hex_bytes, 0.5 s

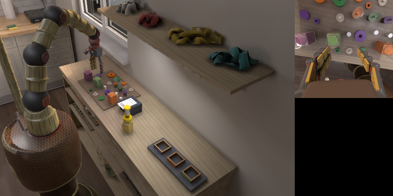R -344 916 1564, 0 100 -1, 73 -1 -68, 76. Base. Camera 1112, 1 60 80, 100 -2 0

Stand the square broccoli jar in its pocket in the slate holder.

8CD6258388008008006C2800800800
